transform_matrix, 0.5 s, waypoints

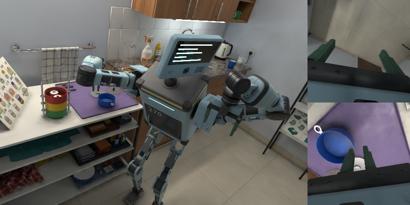R 116 -545 136, 0 0 -100, 79 -61 0, 22. L 305 341 425, 0 0 -100, 0 100 0, 110. Base. Camera 1134 427 921, -78 -38 -50, -53 82 20
right matrix: 0.612 0.791 0.003 0.116 0.791 -0.612 0.003 -0.545 0.004 0.000 -1.000 0.136; gripper: 0.022
left matrix: -1.000 0.001 -0.001 0.305 0.001 1.000 -0.002 0.341 0.001 -0.002 -1.000 0.425; gripper: 0.110
base: 0.000 0.000 0.000

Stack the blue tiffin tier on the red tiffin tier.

right matrix: 0.615 0.788 0.001 0.089 0.788 -0.615 0.000 -0.541 0.001 0.000 -1.000 0.096
left matrix: -1.000 0.001 0.000 0.304 0.001 1.000 -0.001 0.342 0.000 -0.001 -1.000 0.425
